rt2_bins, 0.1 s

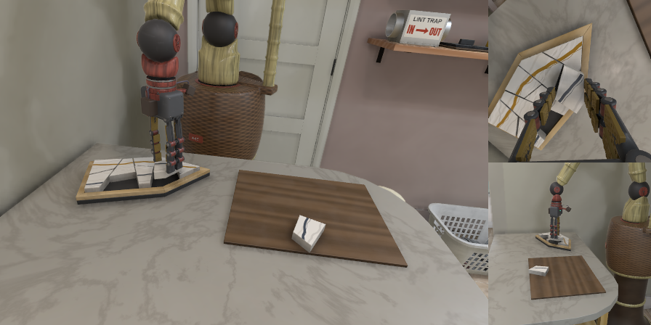R 532 115 84, -1 0 -100, 23 97 0, 51. Base. Camera 1044 516 432, -82 -30 -48, -39 92 9

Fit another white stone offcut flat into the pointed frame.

0 128 127 127 128 128 124 167 128 128 128
